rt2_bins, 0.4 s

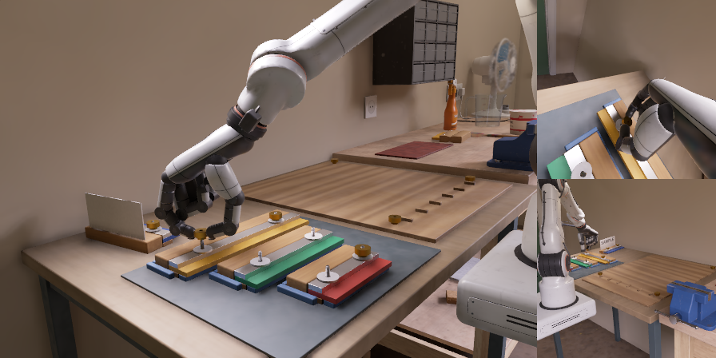R 524 427 49, -1 0 -100, 87 50 -1, 8, tips 25 46 154, 25 85 156, 9 64 89, -14 61 80, -31 59 72. Camera -38 858 317, 67 -71 -24, -73 -68 -4

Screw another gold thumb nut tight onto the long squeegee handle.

0 128 128 122 128 128 128 255 128 128 128 128 128 128 128 128 128 128 128 128 128 128 128
